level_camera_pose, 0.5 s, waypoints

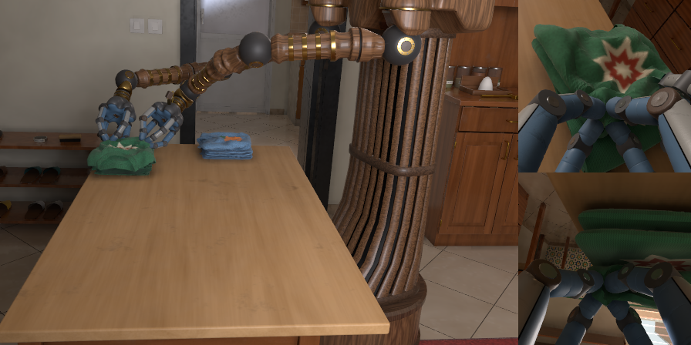R -488 511 1735, -3 61 -79, 79 -47 -39, 12, tips 0 -15 174, 13 0 173, -2 16 175, -14 0 174. L -368 509 1752, -45 52 -73, -55 -80 -23, 10, tips 0 16 176, 13 1 174, 0 -14 174, -13 1 174. Base. Camera 584, 2 33 94, 100 -5 0
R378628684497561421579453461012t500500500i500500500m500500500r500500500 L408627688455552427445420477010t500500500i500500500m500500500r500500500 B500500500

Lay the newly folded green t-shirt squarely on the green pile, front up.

R378628687497562422579454460000t500513492i480500487m502477485r522500485 L408628691455552428446420476000t500484490i479499485m499522485r523499485
